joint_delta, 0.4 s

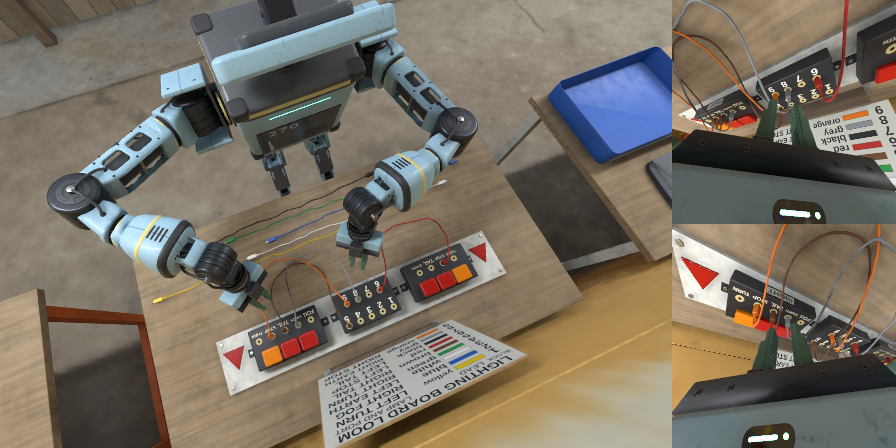R joints 133 59 -116 110 86 -58 12, 540 -281 1030, 40 17 -90, -62 77 -13, 20. L joints 111 17 -88 95 70 -77 37, 548 -11 1031, 40 -19 -90, 65 75 13, 20. Torso joints 459. Base. Camera 688 -137 1885, -30 13 -95, 40 91 0

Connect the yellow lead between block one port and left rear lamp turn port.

R546510490502541344365500 L544448492460606373396500
